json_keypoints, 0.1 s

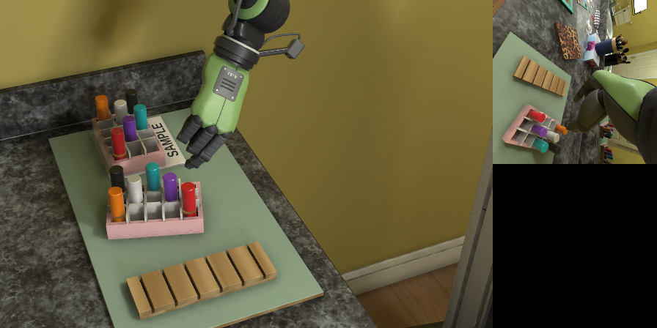R 353 -445 187, 14 -52 -84, 85 49 -16, 25, tips 15 19 124, 15 75 126, 6 43 74, -10 41 66. Base. Camera 1030 87 814, -66 -43 -61, -55 84 0
{"arm": {"points": [336.9, -382.9, 288.7, 334.2, -456.1, 191.0, 372.4, -434.0, 183.7], "thumb": [14.9, 19.5, 124.1], "index": [15.0, 75.0, 125.5], "middle": [6.0, 43.4, 74.0], "ring": [-9.6, 40.5, 65.6]}, "base": [0.0, 0.0, 0.000]}

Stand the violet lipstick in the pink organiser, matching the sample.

{"arm": {"points": [336.6, -372.3, 291.7, 338.0, -449.6, 197.2, 373.2, -424.1, 187.4], "thumb": [14.8, 19.6, 124.0], "index": [15.0, 75.2, 125.3], "middle": [5.7, 43.8, 73.9], "ring": [-9.6, 40.5, 65.8]}}
